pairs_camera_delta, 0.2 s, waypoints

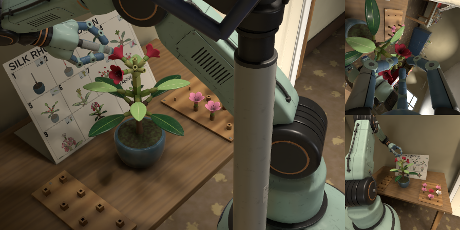R -163 -155 1191, 73 12 67, 53 -72 -45, 23, tips 0 -20 146, 16 10 146, -17 10 146. Base. Camera 1016, 0 -75 -66

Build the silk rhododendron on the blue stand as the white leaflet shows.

position x=+17 y=-36 z=+40 rotation rx=-1.5 ry=+4.7 rz=+12.8 grip=-14 thumb thumb_x=+0 thumb_y=+7 thumb_z=-3 index index_x=-9 index_y=-5 index_z=-4 middle middle_x=+9 middle_y=-5 middle_z=-4 | base forward=+0 left=+0 turn_left=+0.0
